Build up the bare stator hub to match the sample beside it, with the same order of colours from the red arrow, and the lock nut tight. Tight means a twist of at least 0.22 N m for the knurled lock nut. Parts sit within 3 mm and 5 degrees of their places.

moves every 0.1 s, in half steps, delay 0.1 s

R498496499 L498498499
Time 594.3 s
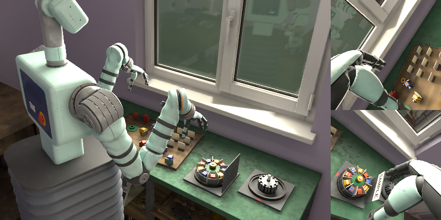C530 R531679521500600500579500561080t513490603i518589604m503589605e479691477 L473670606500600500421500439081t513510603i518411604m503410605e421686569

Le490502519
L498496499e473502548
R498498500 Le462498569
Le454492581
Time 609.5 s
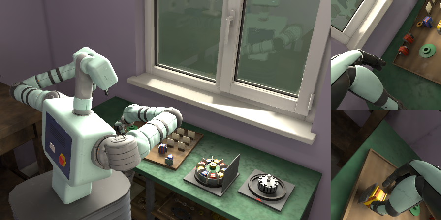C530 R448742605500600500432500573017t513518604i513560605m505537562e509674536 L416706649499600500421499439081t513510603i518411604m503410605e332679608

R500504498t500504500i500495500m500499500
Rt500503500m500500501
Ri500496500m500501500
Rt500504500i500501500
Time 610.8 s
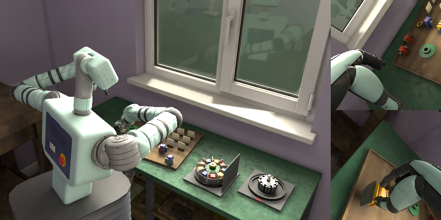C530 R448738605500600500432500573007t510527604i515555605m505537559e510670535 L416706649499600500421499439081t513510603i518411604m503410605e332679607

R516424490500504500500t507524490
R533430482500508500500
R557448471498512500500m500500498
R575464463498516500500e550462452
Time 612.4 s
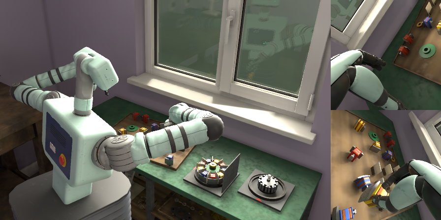C530 R515720574500600501477499597007t515526604i513555605m505537553e542653483 L416706649500600500421499439081t513510603i518411604m503410605e332680607

R596498453500522498500
R596496453500522500500
R596496455500522500500
R594494456500522500500
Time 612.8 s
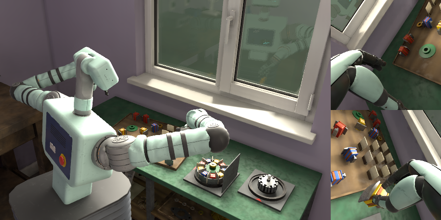C530 R536720564500600501493499600007t515526604i513555605m505537553e544655470 L416706649500600500421499439081t513510603i518411604m503410605e332680607

R592480454498520499500e497494462
R588462455500520498500e494484467
R584452458500520498500
R585448460500520500500
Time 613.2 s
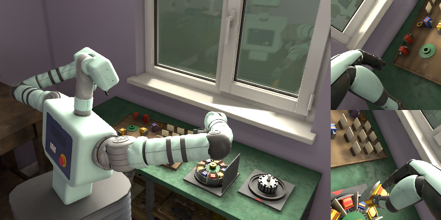C530 R557715555500600500509500600007t515526604i513555605m505537553e542652461 L416705649499600500421499439081t513510603i518411604m503410605e332680607

R585452460500520500500t500525489m500501499
R588460457500520498500
R592474456500520498500
R592492454500520500500
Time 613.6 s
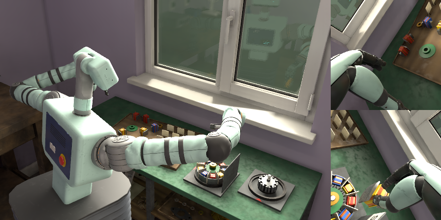C530 R576706546500600500524500597007t513526604i513555605m505538552e542652457 L416706649499600500421499439081t513510603i518411604m503410605e332680607

R588516457500520500500
R583538461500520498500e508526516
R572552466500516498500e506530517
R557558471500514498500e509536520
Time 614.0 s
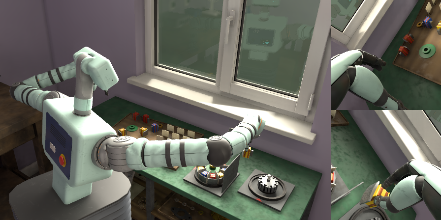C530 R595712538499600500538500593007t512526604i513555605m505538552e543658460 L416705649499600500421499439081t513510603i518411604m503410605e332680607

R540556480500510498500t504524490e507536519
R527550485500508498500
R514542490
R503532497
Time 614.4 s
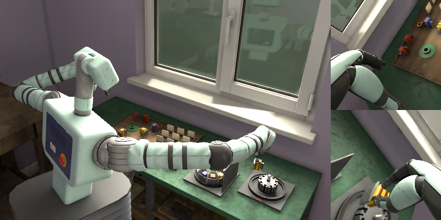C530 R604724533499600500544501590008t512526604i513555605m505538552e544665463 L416705649499600500421499439081t513510603i518411604m503410605e332680607

R498516499
hold
hold
hold
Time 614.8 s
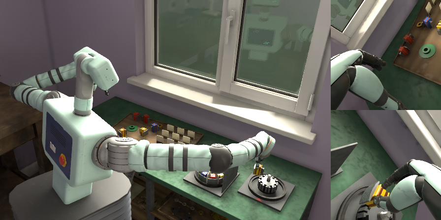C530 R604728533500600500544500590008t512526604i513555605m505538552e544666463 L416705649499600500421499439081t513510603i518411604m503410605e332680607

hold
hold
R498496500
hold
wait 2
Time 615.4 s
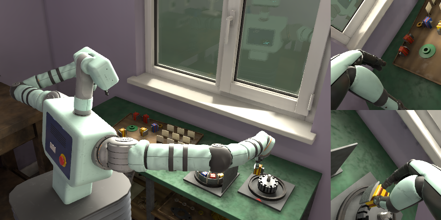C530 R604728534500600500544500590008t512526604i513555605m505538552e544666463 L416706649499600500421499439081t513510603i518411604m503410605e332680607

R498498499501500498500
R496502499501502498500t505525489
R495504497500504498500
R495504497499504496500
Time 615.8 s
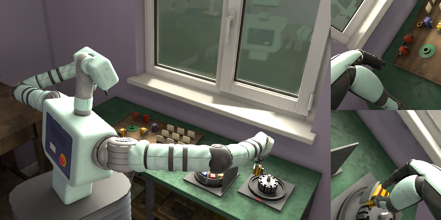C530 R604729534501600500546500589008t514526604i513555605m505538552e544666462 L416705649499600500421499439081t513510603i518411604m503410605e332680607

R496504499
R496504499501502498500
R496504499501504498500t501524490
R495504497499504496500
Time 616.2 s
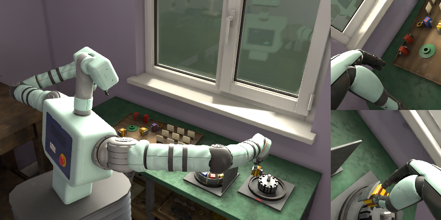C530 R603731534503600500548498588007t515526604i513555605m505538552e544666461 L416706649499600500421499439081t513510603i518411604m503410605e332680607

R495504497
R498506499
R498508499
R500508498500502500500
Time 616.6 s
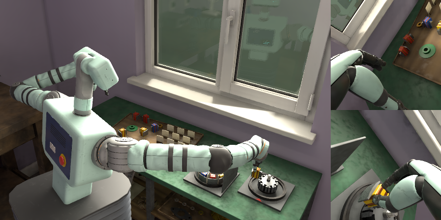C530 R603733534504600500548498588007t515526604i513555605m505538552e544666461 L416706649499600500421499439081t513510603i518411604m503410605e332680607

R500508498
R498508499
R498506499
R498506499
